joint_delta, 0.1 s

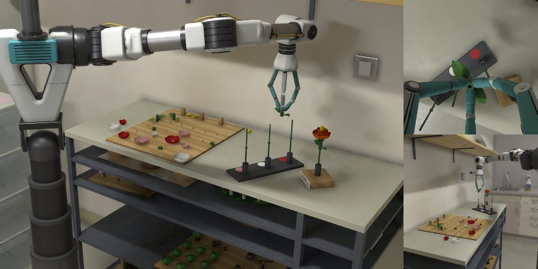R joints 70 123 -85 66 -75 83 -97, 67 -832 223, 1 0 -100, -78 -63 -1, 7, tips 0 -12 199, 8 4 199, -8 4 199. Torso joints 442. Base. Camera -1778 -198 927, 91 -17 -39, -18 -98 1

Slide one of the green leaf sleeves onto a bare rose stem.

R494495505456500511439493t500510496i489493495m510491495 B500500500
